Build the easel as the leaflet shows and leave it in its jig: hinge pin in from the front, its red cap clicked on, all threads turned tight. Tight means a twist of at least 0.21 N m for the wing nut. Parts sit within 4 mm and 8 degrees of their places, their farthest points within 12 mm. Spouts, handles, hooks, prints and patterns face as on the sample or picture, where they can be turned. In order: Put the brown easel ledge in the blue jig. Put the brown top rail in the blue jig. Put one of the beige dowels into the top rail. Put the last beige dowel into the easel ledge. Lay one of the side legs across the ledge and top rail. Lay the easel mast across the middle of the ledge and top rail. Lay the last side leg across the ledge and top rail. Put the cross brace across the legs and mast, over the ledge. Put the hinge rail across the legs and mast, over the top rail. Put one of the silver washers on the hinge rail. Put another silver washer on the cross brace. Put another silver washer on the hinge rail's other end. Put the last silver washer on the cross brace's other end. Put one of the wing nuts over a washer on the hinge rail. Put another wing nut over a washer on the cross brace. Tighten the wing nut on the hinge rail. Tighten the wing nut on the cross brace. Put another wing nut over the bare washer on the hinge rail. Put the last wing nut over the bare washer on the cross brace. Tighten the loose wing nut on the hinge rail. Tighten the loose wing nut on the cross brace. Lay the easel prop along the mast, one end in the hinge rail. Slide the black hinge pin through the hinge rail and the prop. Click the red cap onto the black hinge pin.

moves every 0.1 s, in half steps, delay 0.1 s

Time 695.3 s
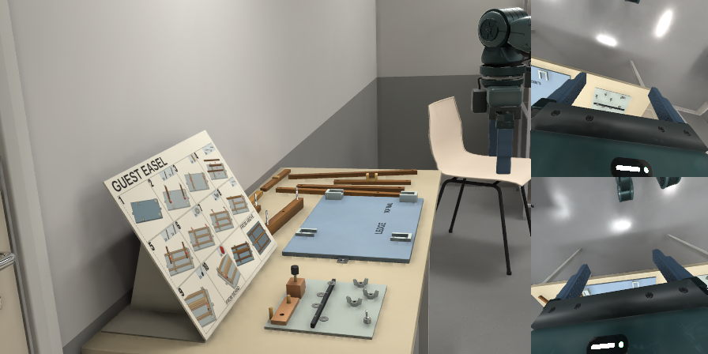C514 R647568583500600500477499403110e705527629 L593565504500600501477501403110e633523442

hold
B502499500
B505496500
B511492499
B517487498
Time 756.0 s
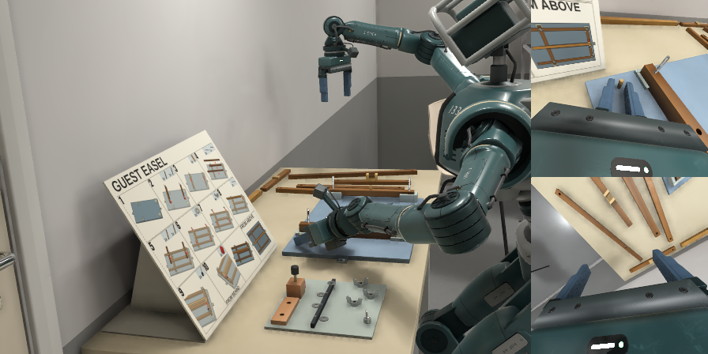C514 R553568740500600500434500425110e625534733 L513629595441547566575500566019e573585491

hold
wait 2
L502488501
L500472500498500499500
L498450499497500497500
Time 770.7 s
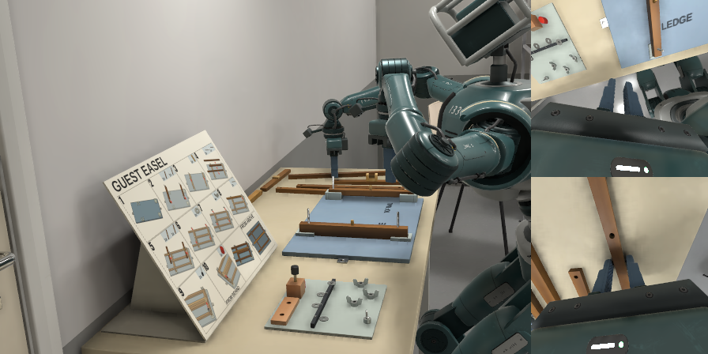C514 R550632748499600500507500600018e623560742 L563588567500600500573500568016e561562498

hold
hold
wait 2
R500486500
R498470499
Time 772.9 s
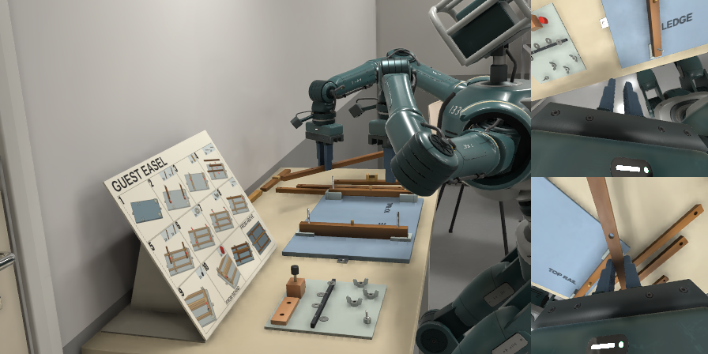C514 R537608678500600500438500579017e596544723 L563588567500600500573500568016e561562498

R480486397500470500500
R480484397500470500500
R480484397500468500500
R480484397500468500500
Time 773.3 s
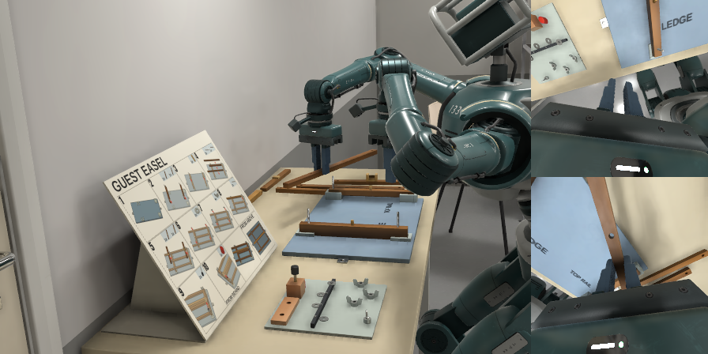C514 R532605656500600500422500562017e584542709 L563588567500600500573500568016e561562498

R480486395500470500500
R480486395500470500500
R480486397500470500500
R482488402499470502500e470500414
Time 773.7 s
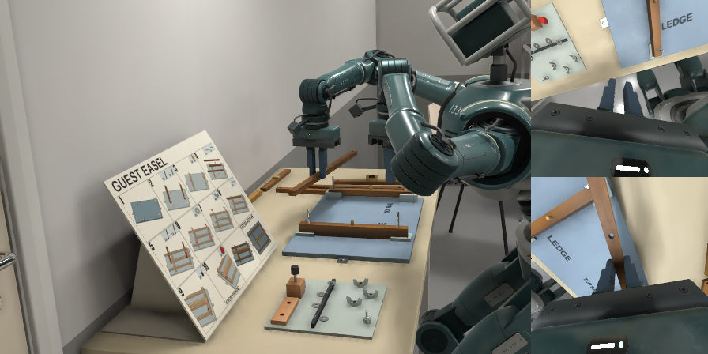C514 R528602630501600500408500540017e575543691 L563588567500600500573500568016e561562498

R485512420499476502500e477510430
R489534443499482502500e481520451
R494538474
R499526493500498500500
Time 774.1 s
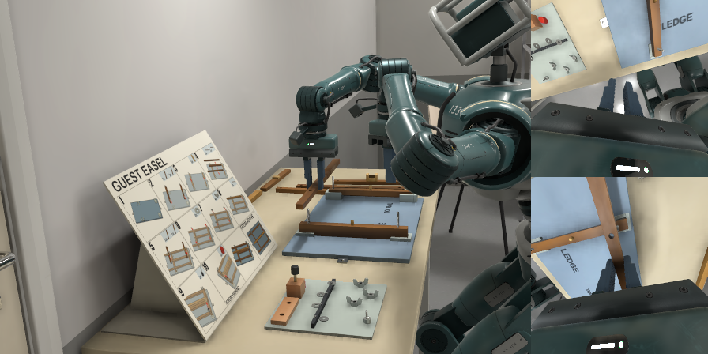C514 R526607620500600500405500530017e571546680 L563588567500600500573500568016e561562498

R500516500
R500510500
R500504500
R502502501
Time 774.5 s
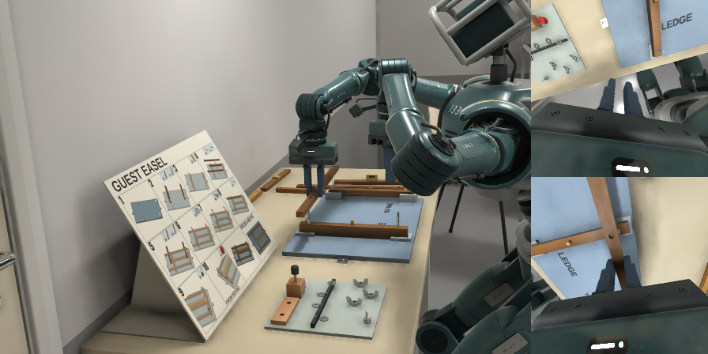C514 R526610620500600500405500530017e570547680 L563588567500600500573500568016e561562498

hold
R499500502
hold
hold
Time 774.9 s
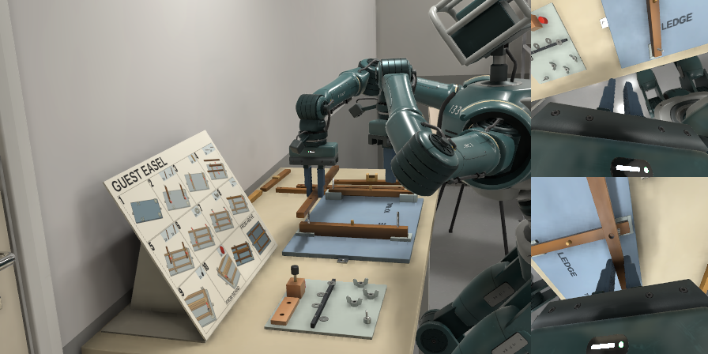C514 R526610620500600500405500530017e570547680 L563588567500600500573500568016e561562498

hold
R496506505
R492512510
R492514510498500499500
R493512506
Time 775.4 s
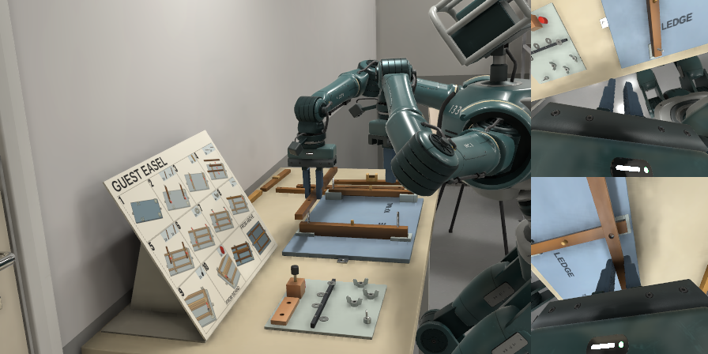C514 R524612622500600499405500530017e570548681 L563588567500600500573500568016e561562498

R497510503
R500508500
R500508500
R500508500
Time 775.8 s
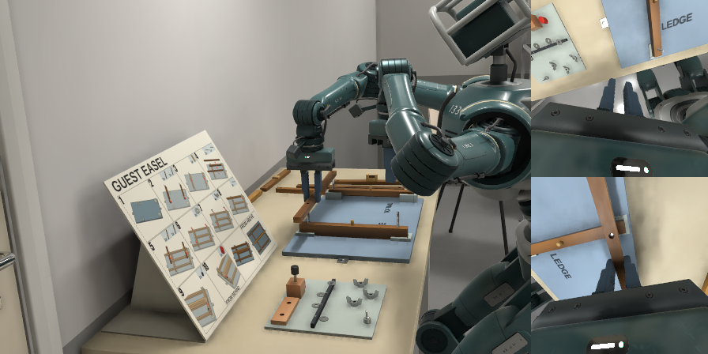C514 R524614622500600499405500530017e570549681 L563588567500600500573500568016e561562498

R500508500
R500508500
hold
hold
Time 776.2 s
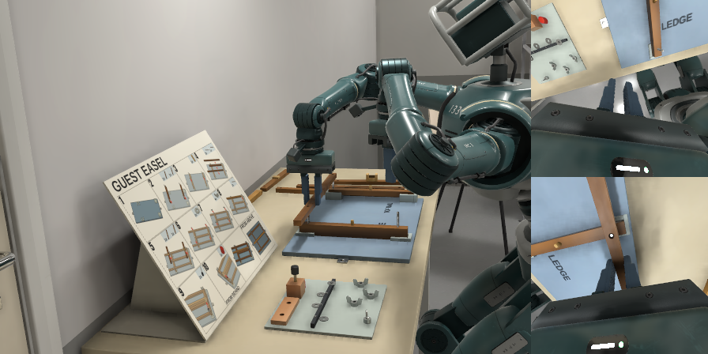C514 R524615622500600499405500530017e570550681 L563588567500600500573500568016e561562498

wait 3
R500510500
R500520500
R502528501
R501528498
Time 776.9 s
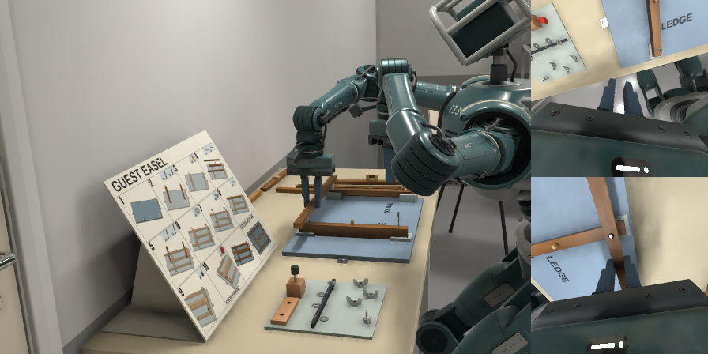C514 R524619622500600499405500530017e569552681 L563588567500600500573500568016e561562498

R500522500
R500516500
hold
R500502500
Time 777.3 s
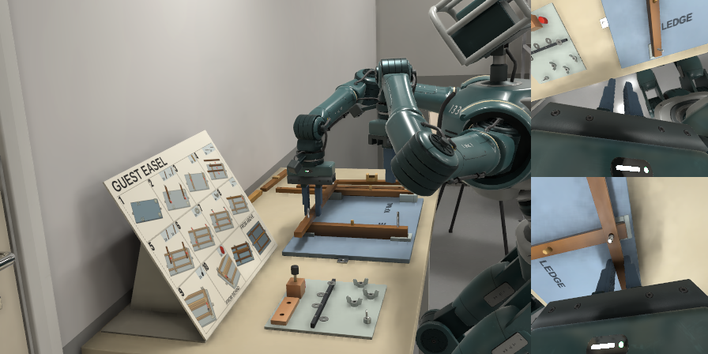C514 R524623622500600499405500530017e569554681 L563588567500600500573500568016e561562498

hold
hold
R500502500501500498510
hold
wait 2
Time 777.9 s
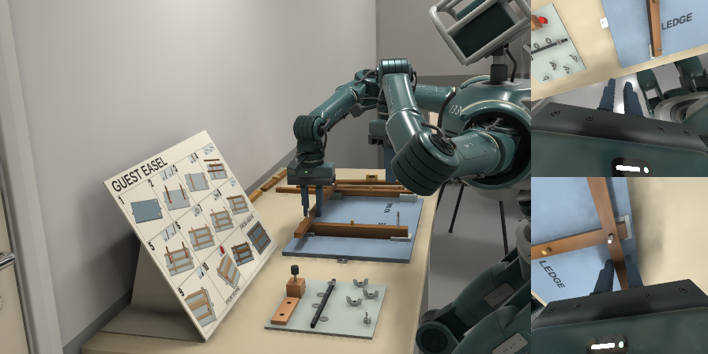C514 R524623622501600499405501530027e568554681 L563588567500600500573500568016e561562498

hold
R500500500
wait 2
R500488500 L490496494
R502474501 L476492486
R507454509500496500500 L455488473
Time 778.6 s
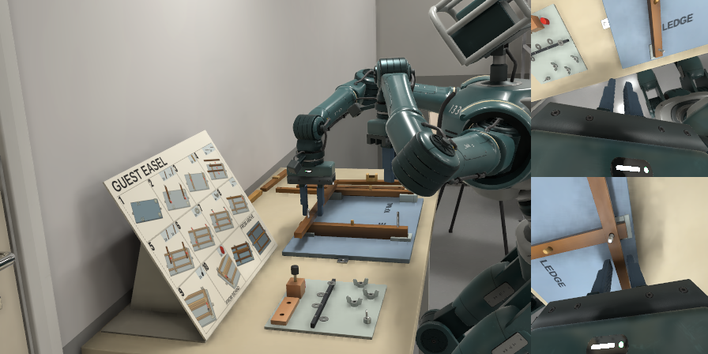C514 R524620622501600499405501530027e569553681 L560587566500600500573500568016e562562497

R515444521500488500514 L436482461
R533458546500472500500 L422476453e526496483
R553484571500458500500 L416478451e528482483
R560498585500452500500 L425494456e522488488
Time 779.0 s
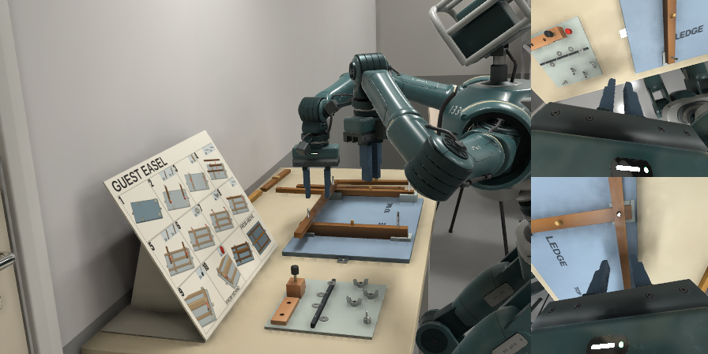C514 R533612634500600499400500507041e574548693 L543583555500600501573499568016e568562494

R563500584501452498500 L441514465
R563502584501450498500e551496588 L467526480
R563502584501450498500 L490526494
R564502587501450498500 L500516500
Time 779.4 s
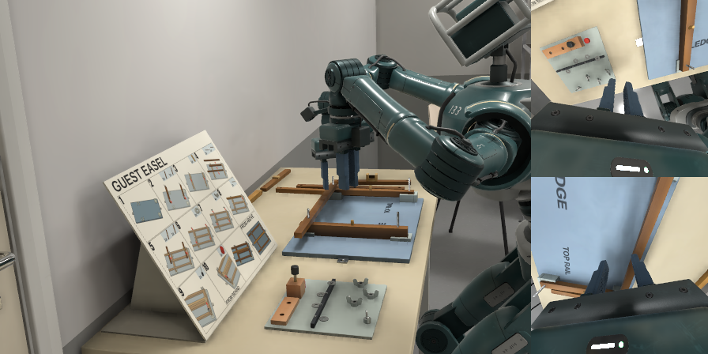C514 R544612649500600500403500475041e584547712 L537587551500600500574500568016e570563492

R562502586501450498500 L500506500
R560502585501450498500
R560502585501450498500 L500500500
R563502584501452498500e589516567
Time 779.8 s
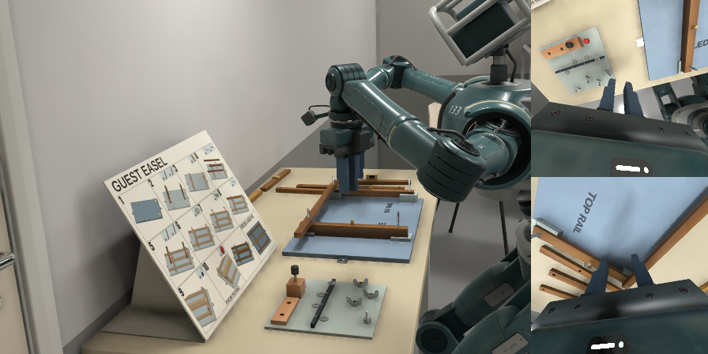C514 R557613668500600500419500442041e600550729 L537588551500600500573500568016e570563492

R563502584500450500500e597518559
R563502584500450500500e602524552
R562502586501450498500e605530545
R562502586501450498500e609532536
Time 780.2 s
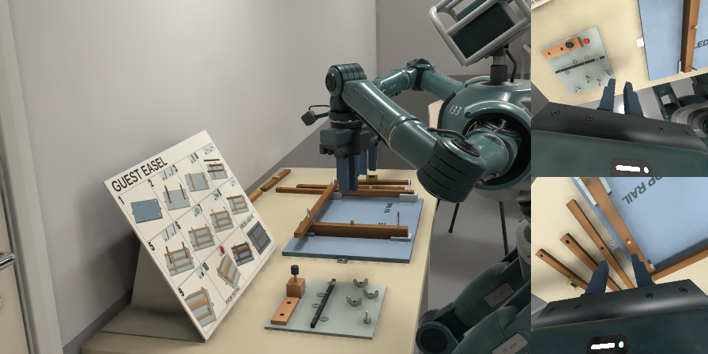C514 R571613686499600499445499416041e622556741 L537588551500600500573500568016e570563492

R560508581501452498500
R547530560501464498500
R528552537501478498500
R512550518
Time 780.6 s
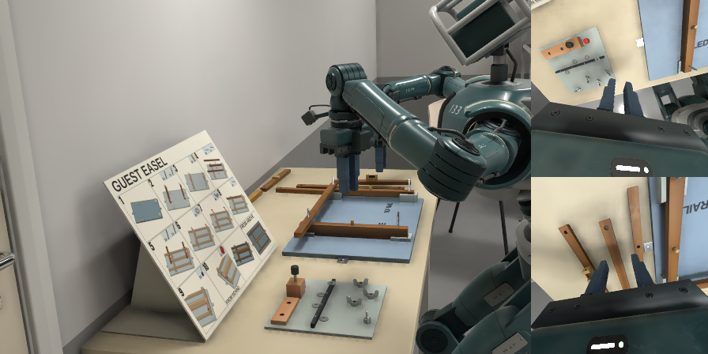C514 R581621700500600499470499405041e640563745 L537588551500600500573500568016e570563492

R504536506
R500518500502500501500
hold
hold
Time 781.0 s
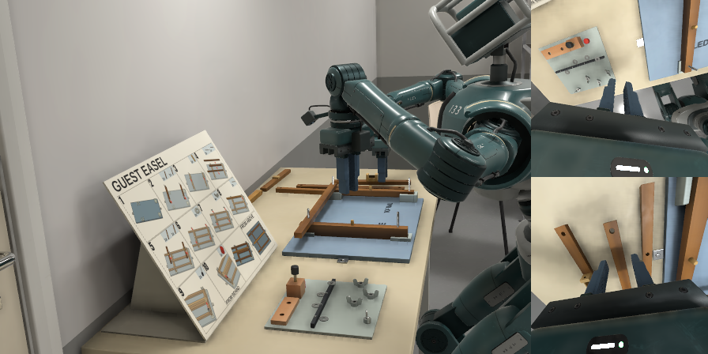C514 R581624700500600500470500404041e641565745 L537588551500600500573500568016e570563492

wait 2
R499508502
R501518503
R501528503
R501534503499500502500
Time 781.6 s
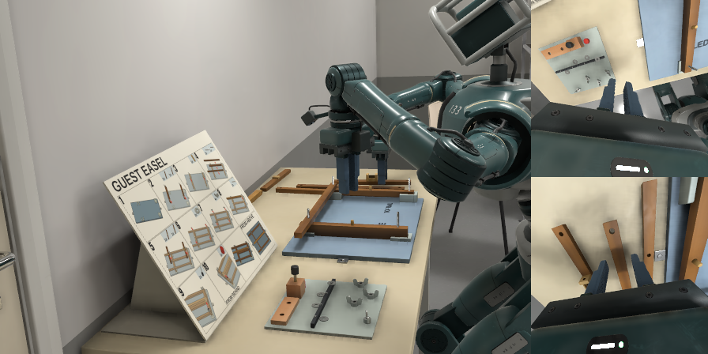C514 R581627700500600500470500404041e641566745 L537588551500600500573500568016e570563492

R499532502
R502524501
R500512500
hold
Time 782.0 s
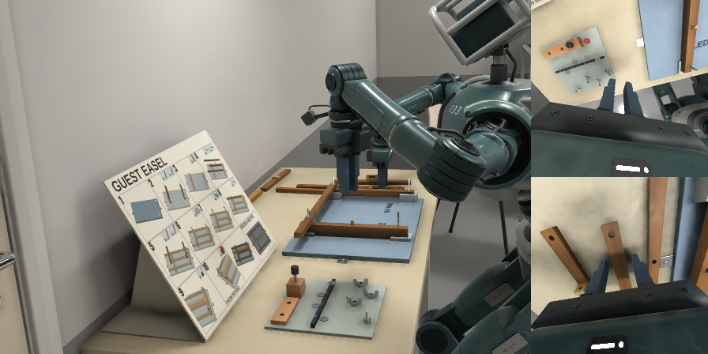C514 R581633700499600500470499404041e641567745 L537588551500600500573500568016e570563492

hold
R501500498500500500460
hold
R500500500
hold
